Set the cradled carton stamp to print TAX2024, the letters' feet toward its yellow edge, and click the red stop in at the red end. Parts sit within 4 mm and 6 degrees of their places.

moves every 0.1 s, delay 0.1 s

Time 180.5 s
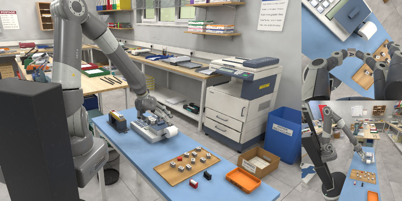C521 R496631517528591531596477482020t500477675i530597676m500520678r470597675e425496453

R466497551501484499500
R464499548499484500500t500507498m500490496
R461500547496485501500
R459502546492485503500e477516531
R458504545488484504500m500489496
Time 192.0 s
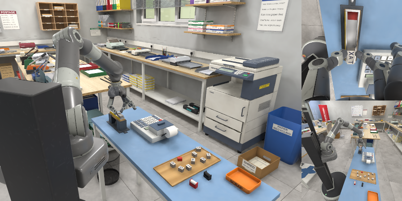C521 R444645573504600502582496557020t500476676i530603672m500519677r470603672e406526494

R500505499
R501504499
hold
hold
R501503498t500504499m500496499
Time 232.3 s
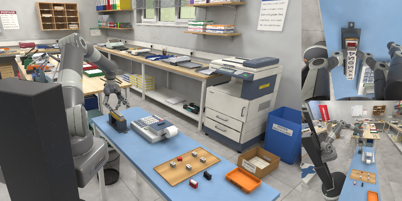C521 R434645587503600503582496557020t500477676i530599674m500520678r470599674e409533500

R501504499t500503499i500508495m500496499r500509495
Ri500507496
Rm500495498
Ri500501500
Rr500499500
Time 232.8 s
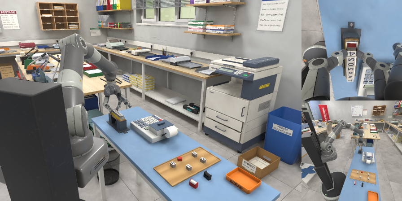C521 R434647587503600503582496557021t500477676i530610668m500521678r470609669e409533500

R500500499t500505499i500497502m500494498r500498501
R501501498i500495503m500493498r500496503
Rt500504499i500496502m500494499
R502501499t500501500i500501500m500498500r500499500
R502502498t500499500i500503498m500501500r500502498
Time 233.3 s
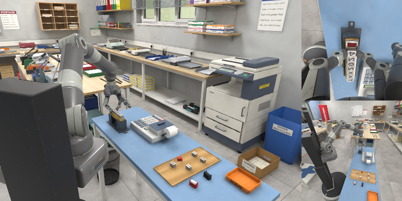C521 R434647587503600503582496557020t500477676i530605671m500521678r470606671e409533500

Rt500497500i500503498m500502500
R501499500t500496500m500503500
R500491500t500496500m500503500
R501482499
R510475496500501500500i500507495m500502500r500508495
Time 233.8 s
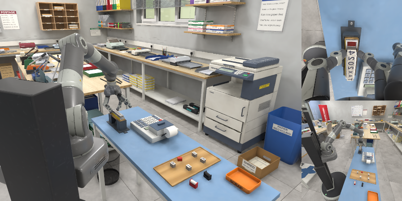C521 R435645586503600503582496557028t500473676i530609669m500524678r470608669e409531499

R522473492500503500500i500511492r500512492
R536478486502505500500i500512491m500501500r500513491
R546484479505507500500i500509493m500501500r500509493
R551489475509507499500i500506495r500505495
R551492472513506497500r500503497
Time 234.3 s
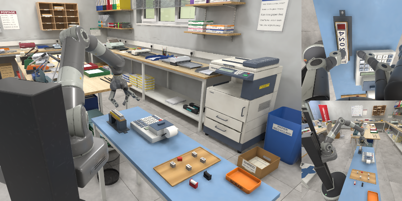C521 R453633579504600509587492549031t500472676i530622659m500526678r470622659e417519490

R549494469515506495500
R548495467516506494500i500501499r500502499
R547497466515506493500
R546499464513506493500
R544500463509505494500
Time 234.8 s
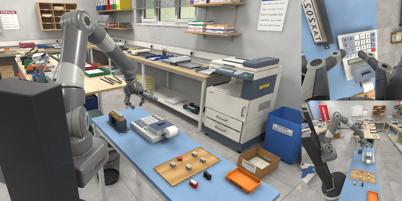C521 R480631562516592535590472534031t500472676i530624657m500526678r470625656e427504471

R543501461505505494500
R541502460501506496500
R540503459499506497500
R538504458498506498500
R536506456498506498500
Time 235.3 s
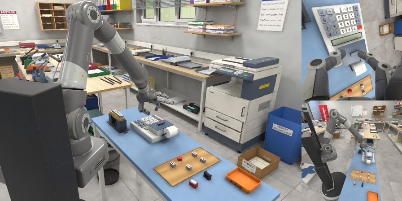C521 R503631540527588538590463523031t500472676i530624657m500526678r470625657e438500462

R534507454498506498500
R532508453498506498500
R530510452496506499500
R527512452494506501500
R525515452492507506500
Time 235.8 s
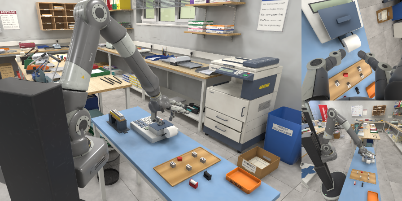C521 R521636514533590530591461515031t500472676i530624657m500526678r470625657e446499456

R524518451490507510500e513511518
R522522452489508512500e517516524
R518526455489508513500e525520524
R514533461489507513500e532525524
R510536470491506513500e534529523
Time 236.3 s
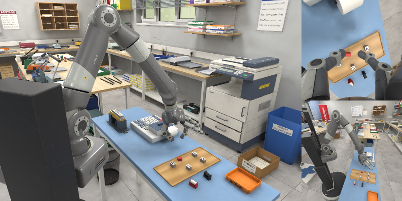C521 R532648487516598509598483507031t500472676i530624657m500526678r470625657e459509466

R506530483494503510500e527525519
R503520494497501505500
R500510499499501502500
hold
hold
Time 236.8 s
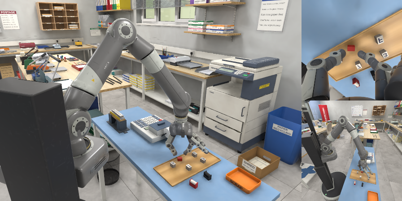C521 R534660481503600501600497503031t500472676i530624657m500526678r470625657e467517472

R499507500
R499515500
R500516500
R501511500
R500507500
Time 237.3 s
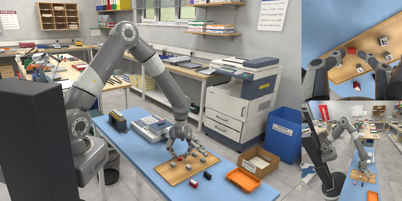C521 R534666481503600501600497503031t500472676i530624657m500526678r470625657e471520474

R499505500t500505500m500495500
hold
Rt500501500m500498500
Rt500507498i500497503m500490497r500498502
R500498500t500510497i500493505m500485495r500494505
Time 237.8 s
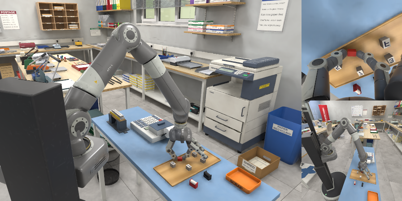C521 R534668481503600501600497503024t500475676i530624657m500522678r470625657e471521474

R500491500t500511497i500493506m500485495r500491508
R500481501t500509497i500492506m500488496r500492507
R499470505499499500500t500507498i500492506m500490497r500492506
R497462512499498500500t500505498i500492505m500492497r500492506
R493460526501495498500t500504499i500492505m500493498r500494504
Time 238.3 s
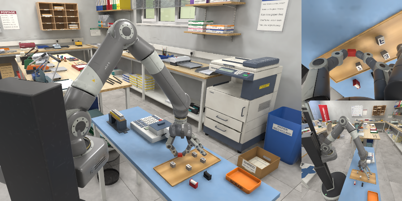C521 R534657482504600500600496504020t500478676i530613666m500520678r470612667e464514472

R489462538503493496500i500492505m500494498r500499500
R484468546505493493500t500503499i500494504m500495498r500502499
R480475550508493489500i500495503r500505496
R477481551511493487500t500503499i500498501m500496499r500508495
R474484551513493487500i500501500m500495499
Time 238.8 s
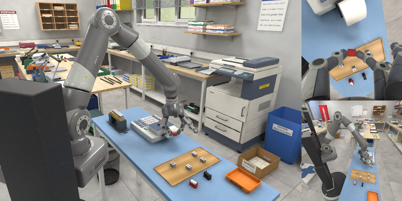C521 R526640506517598512597481515021t500477676i530604672m500521678r470606671e447504466

R472487550513494489500t500504499i500500501m500494498
R470489549513494491500i500498501r500503498
R468491549511494494500m500493498
R466492547508494498500i500499500m500494499
R463494547505494501500r500502499
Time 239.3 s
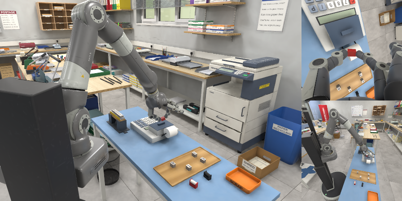C521 R510633534530589535590462520020t500477676i530602673m500520678r470611668e438501462

R462495545503494502500i500503499m500495498
R460496544502494502500t500503499i500504498m500496498r500503498
R458498542502495503500t500502500i500506497m500497499r500504497
R456499540502495503500i500507496r500506495
R455499538501494503500t500503499i500506496m500495499
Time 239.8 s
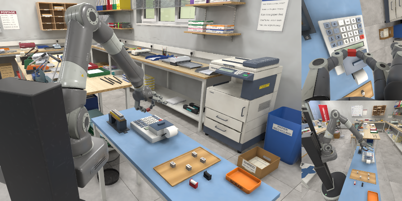C521 R487631558522588542589464527021t500477676i530607670m500521678r470614666e429504470

R453500536499494503500m500496499r500502498
R452501535496494504500t500502499i500502498m500497499r500498501
R450503533492494505500i500503498m500498499
R450504532487494505500i500504497r500499500
R449506530484493504500t500501499i500505497r500503498
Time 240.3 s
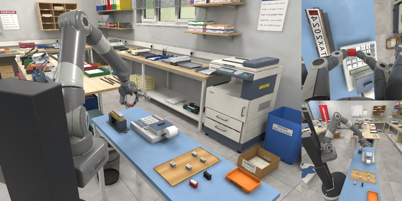C521 R460632577511593535588474540021t500477676i530613666m500521678r470614665e417512482

R448509528483493504500t500502500i500503498m500496499r500503498e478535535
R451512524483493503500t500503499i500499501m500494498r500499501
R455515520484494502500t500505498m500491497r500493505
R469516513489496502500t500505498i500495504m500492497r500492505
R484515506494498501500i500495504m500494498r500492505
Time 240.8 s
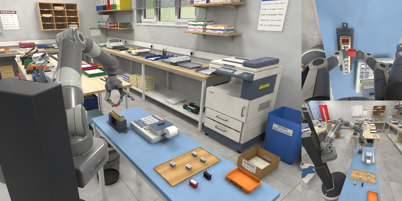C521 R433638590504600506583494555020t500477676i530615665m500521678r470613666e408531499

R496508502497499501500m500493498r500492505
R499502500i500499501m500492498r500493504
Rt500505499i500499501r500493504
Rr500494503
R500500500t500504499m500493498
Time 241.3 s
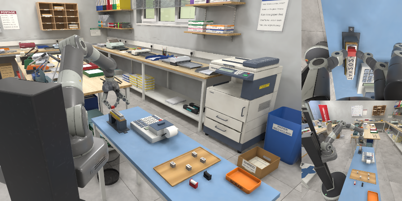C521 R431642591503600502582497557020t500477676i530611669m500520678r470602673e408534501

R500503500501500500500i500501499m500495498r500499500
R500506500t500503499i500503498m500496499r500504498
R501506499501500500500t500502499i500504497m500497499r500508496
R501505499i500504497m500497499r500510494
R501504499i500505496r500510494
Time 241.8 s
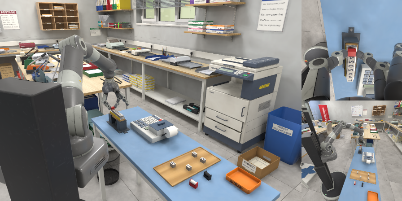C521 R431644591503600503582496557021t500477676i530613667m500521678r470605671e408534501

R501505499r500508495
R500505500t500503499m500495498r500504498
R500505500i500502498m500494498r500499501
R500504500t500504499i500500499r500496503
Ri500499501m500493498r500495503
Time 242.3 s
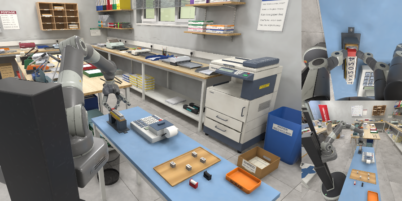C521 R431647591503600503582496557021t500477676i530614666m500521678r470612667e408535502

R500501500i500500499r500495503
Ri500501499r500495503
Rm500494498r500495503
hold
Rt500503499i500503498m500496499r500499501
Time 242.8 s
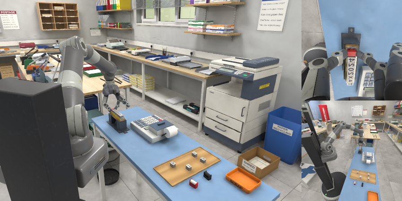C521 R431647591503600503582496557020t500477676i530609670m500521678r470605671e408536502

Rt500501500i500502499m500498500r500501499
R500501500t500499500i500501499m500501500r500502499
Rt500498500m500502500r500502499
R501500500t500496500m500503500
R501495500t500496500i500498502m500504500
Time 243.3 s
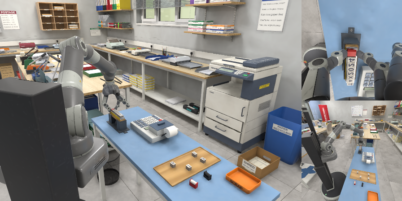C521 R431647591503600503582496557024t500476676i530609669m500522678r470606671e408536502

R500489500i500497502
R500488500t500498500i500507495r500508495
R500491500499500500500i500513491r500512491
R500495500r500511492
Ri500509492r500505496
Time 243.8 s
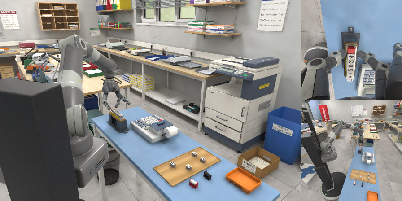C521 R431643591503600503582496557031t500472676i530617664m500526678r470615665e408534501

Ri500505495
Rt500504500i500506495m500496500r500508493
Rt500505500m500495500
Rt500505500m500495500
Rt500505500m500495500
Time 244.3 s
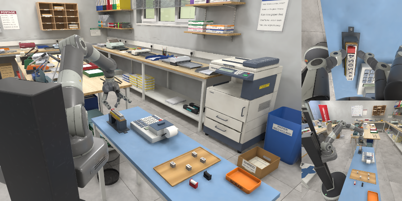C521 R431642591503600502582496557024t500475676i530622659m500522678r470622659e408534501

Rt500505500m500495500
Rt500505500m500495500
Rt500505500m500495500
Rt500505500m500495500
Rt500505500m500495500
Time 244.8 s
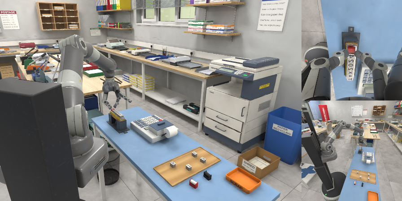C521 R431642591503600502582496557011t500482676i530623658m500515678r470623658e408534501

Rt500505500m500495500
Rt500505500m500495500
Rt500505500m500495500
R500501500t500502499i500501499m500496498
R500503500t500510496i500499501m500484493r500499501
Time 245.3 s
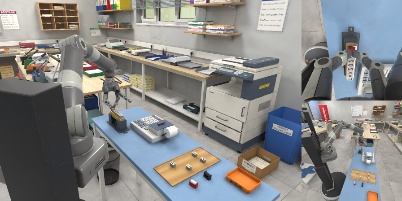C521 R431642591503600502582496557000t500488676i530623658m500509679r470623658e408534501

R500506500t500513494i500493506m500480490r500493506
R500507500t500507497i500490508m500490496r500490508
R500507500t500502499i500490508m500497499r500490508
R500510499t500510495i500495504m500485493r500495504
R500512499t500519491m500472485
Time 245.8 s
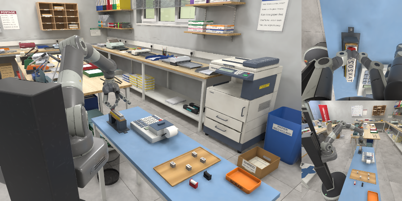C521 R431644591503600503582496557000t500489675i530614666m500507677r470614666e408535502

R500513499t500524488i500498501m500466480r500498501
R500514499i500497502r500497502
Ri500497502r500497502
Ri500494503r500495503
Ri500495503r500495503
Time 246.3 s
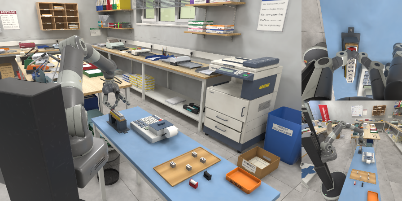C521 R431644591503600503582496557000t500489675i530609670m500506676r470609669e408535502

Ri500495503r500496503
R500513500i500494503r500495503
R500505500r500497502
R500495500t500523488i500497501m500467481r500501499
R501481499t500510494i500506497m500482490r500508495
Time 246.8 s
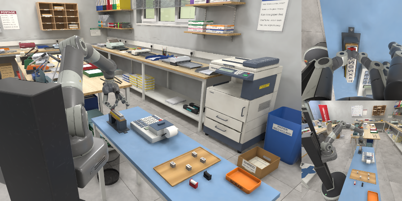C521 R431644591503600502582497557000t500490675i530600674m500506677r470603673e408535501

R501467496503500500500t500484500i500516490m500513499r500515489
R500462489509500499500t500472501i500518488m500529501r500516488
R499463481515500499500t500473502i500515489m500532503r500513489
R498466475517500499500t500475501i500512491m500528502r500509493
R499469471517501499500
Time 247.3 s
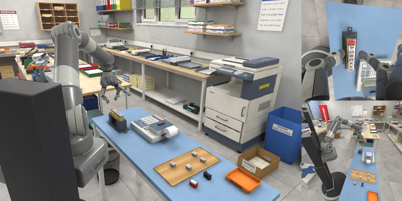C521 R431625584504597522582484555050t500464676i530621660m500536678r470622659e407514482

R498472470517500499500
R498474469517500499500
R499477472517500500500
R499480478516500500500
R500484487511500499500
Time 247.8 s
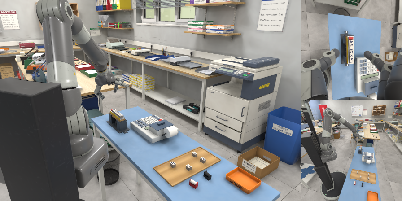C521 R430611569505585553582467546066t500455676i530623658m500544678r470625657e414496452

R500488493506500499500
R500493498
hold
hold
hold
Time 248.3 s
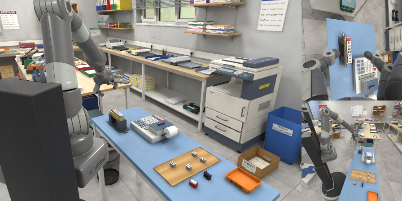C521 R430607568505582557582463544066t500455676i530623658m500544678r470625657e415494447

hold
hold
hold
hold
hold
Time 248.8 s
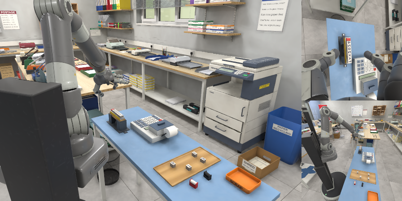C521 R430607568505582557582463545066t500455676i530623658m500544678r470625657e415494447

hold
hold
hold
hold
hold
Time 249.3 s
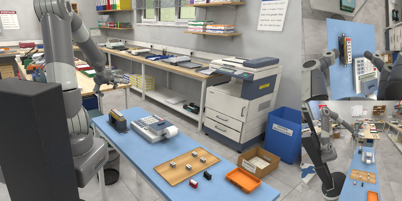C521 R430607568505582557582463545066t500455676i530623658m500544678r470625657e415494447

done
